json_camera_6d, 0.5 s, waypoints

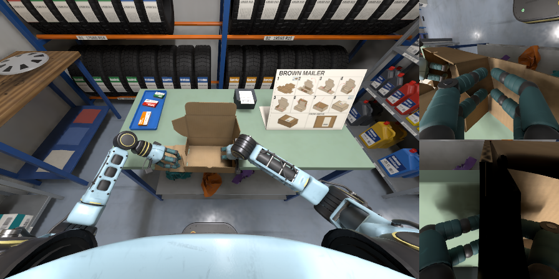R 112 74 689, -1 22 98, -100 0 -1, 3, tips 19 -9 108, 19 10 108, -19 9 108, -19 -10 108. L -148 102 625, 69 43 58, -72 38 58, 3, tips 18 10 131, 19 -10 131, -19 -10 131, -19 10 131. Base. Head 0 55. Camera 1490, 0 -57 -82
{"right": {"position": [0.112, 0.074, 0.689], "rotation": [0.007, 0.975, -0.221, -1.000, 0.004, -0.014], "gripper": 0.003, "thumb": [0.019, -0.009, 0.108], "index": [0.019, 0.010, 0.108], "middle": [-0.019, 0.009, 0.108], "ring": [-0.019, -0.010, 0.108]}, "left": {"position": [-0.148, 0.102, 0.625], "rotation": [-0.033, 0.818, -0.574, -0.719, 0.379, 0.582], "gripper": 0.003, "thumb": [0.018, 0.010, 0.131], "index": [0.019, -0.010, 0.131], "middle": [-0.019, -0.010, 0.131], "ring": [-0.019, 0.010, 0.131]}, "base": [0.000, 0.000, 0.000], "head": [-0.002, 0.959]}

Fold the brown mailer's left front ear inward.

{"right": {"position": [0.111, 0.077, 0.692], "rotation": [0.008, 0.978, -0.207, -1.000, 0.005, -0.013], "gripper": 0.000, "thumb": [0.019, 0.002, 0.098], "index": [0.019, -0.005, 0.093], "middle": [-0.019, -0.007, 0.093], "ring": [-0.019, 0.006, 0.094]}, "left": {"position": [-0.111, 0.075, 0.640], "rotation": [-0.112, 0.812, -0.573, -0.714, 0.335, 0.614], "gripper": 0.004, "thumb": [0.019, 0.009, 0.131], "index": [0.019, -0.010, 0.131], "middle": [-0.019, -0.012, 0.131], "ring": [-0.019, 0.010, 0.131]}, "base": [0.000, 0.000, 0.000], "head": [-0.002, 0.959]}
